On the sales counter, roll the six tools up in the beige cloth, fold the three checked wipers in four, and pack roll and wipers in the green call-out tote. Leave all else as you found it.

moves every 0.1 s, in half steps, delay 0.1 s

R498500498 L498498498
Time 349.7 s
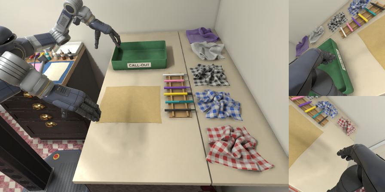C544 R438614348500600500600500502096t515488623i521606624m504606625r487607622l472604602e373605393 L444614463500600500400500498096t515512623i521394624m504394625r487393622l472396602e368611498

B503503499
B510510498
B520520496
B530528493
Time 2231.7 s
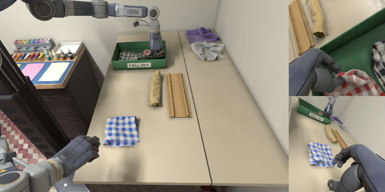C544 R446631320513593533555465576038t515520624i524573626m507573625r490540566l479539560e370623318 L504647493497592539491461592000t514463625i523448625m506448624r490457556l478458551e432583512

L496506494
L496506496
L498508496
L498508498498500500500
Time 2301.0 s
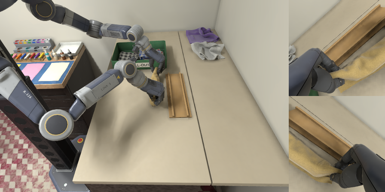C544 R503650398499599510600501505000t515536625i519551626m504550626r488547621l473549609e425608332 L507650447497600491403499523003t516466625i521448626m504449626r488453622l472451609e420608505

R498494500502498500500 L498492498498502500500
R498492502502498500500 L498492500
R498490500 L496490500500502500500
R496488500500498500500 L496488500
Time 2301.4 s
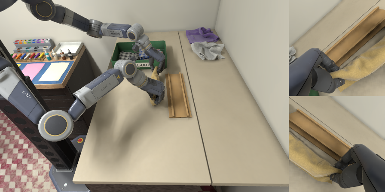C544 R503648398498599511600501506000t515536625i519551626m504550626r488547621l473549609e425608331 L507648447497599490403499525002t516466625i521448626m504449626r488453622l472451609e420607506

R496488500 L498488500
R498488500 L498488498498502500500
R498488500 L496488498
R496488500502498500500 L496488500
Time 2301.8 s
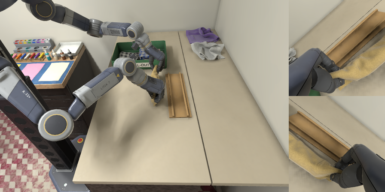C544 R503646399498599511600501507000t515536625i519551626m504550626r488547621l473549609e426607331 L507646447497599489403499526002t516466625i521448626m504449625r488453622l472451609e421607506

R496488500 L498488500
R498488498 L498486500
R498488500 L496488498
R496488500 L496488500
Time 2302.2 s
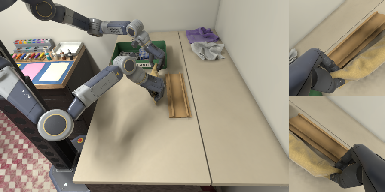C544 R503644398498599512600501508000t515536625i519551626m504550626r488547621l473549609e426607331 L507644447497599489403500526002t516466625i521448626m504449625r488453622l472451609e421606506

R496488500 L496488500500502502500
R496488500500498500500 L496490500
R498490500 L498492500
R498494498 L498492500
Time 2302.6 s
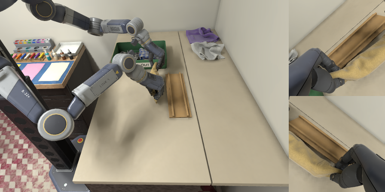C544 R502641399498599512600501509000t515536625i519551626m504550626r488547621l473549609e426606331 L507642447496599489404499526002t516466625i521448626m504449625r488453622l472451609e422605507

R498496498
hold
hold
hold
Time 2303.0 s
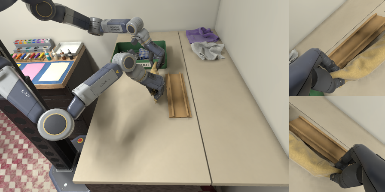C544 R502641399498599512600501509000t515536625i519551626m504550626r488547621l473549609e427606331 L507641447496599489404499526002t516466625i521448626m504449625r488453622l472451609e422605507

hold
hold
R496498500
hold
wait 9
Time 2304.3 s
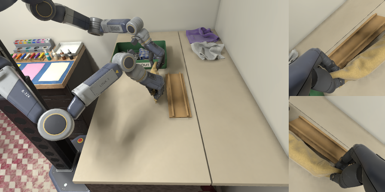C544 R502641399498599512600501509000t515536625i519551626m504550626r488547621l473549609e426606331 L507641447496599489404499526002t516466625i521448626m504449625r488453622l472451609e422605507

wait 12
R498498500 L496496500
R498496500 L496494500500498500500
R498494500500498500500 L494494500498496498500
R498492502500496500500e506490496 L492492500498496498500
R500492502500494498500 L490490502500496500500
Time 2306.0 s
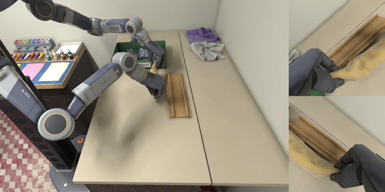C544 R502640399498599512599501510000t515536625i519551626m504550626r488547621l473549609e427605330 L506640447497599488403500524002t516466625i521448626m504449625r488453622l472451609e421606507

R500492500500494500500 L490490502500494500500
R498490500500494500500 L488488502500494500500
R498488502502494500500 L486488501500492500500
R500486502502492500500 L486488501500492500500
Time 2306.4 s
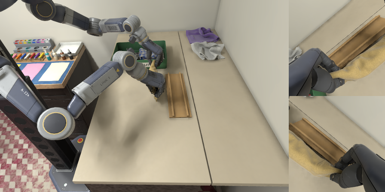C544 R503638400498599512599501515000t515536625i519551626m504550626r488547621l473549609e428604330 L504638448497599488402500519003t516466625i521448626m504449625r488453622l472451609e420606508

R500488502500492500500 L486490503500492500500e498496506
R500488504500492500500 L484490503500492500500
R498490504500492500500 L484490503500492500500
R498490504500490500500 L484490501500492502500
